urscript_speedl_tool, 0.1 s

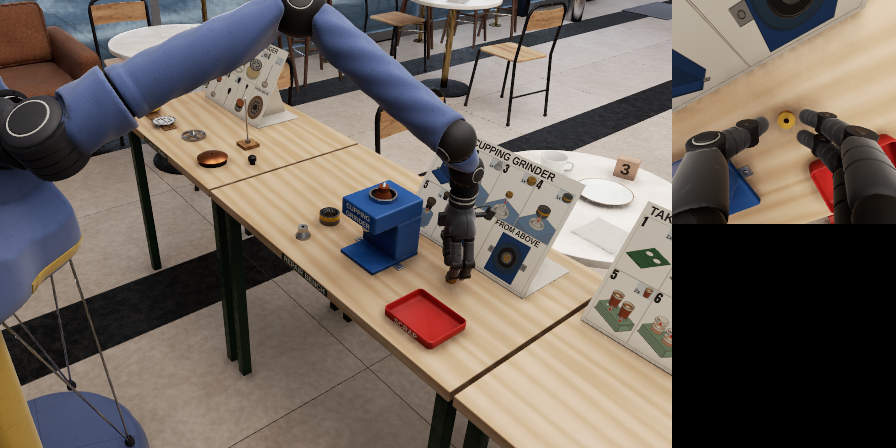R 304 856 1172, 1 100 0, 13 0 -99, 38, tips 0 -31 177, 15 29 179, -15 29 178. Base. Camera 1683, 1 53 84, 100 -2 0

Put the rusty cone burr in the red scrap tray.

speedl(in_tool([-0.020, -0.014, -0.184, -0.03, 0.65, -0.09]), a=5)
rq_move(199)
set_thumb([0.000, 0.000, 0.000])
set_index([0.000, 0.000, 0.000])
set_middle([0.000, 0.000, 0.000])
set_base([0.000, 0.000, 0.00])
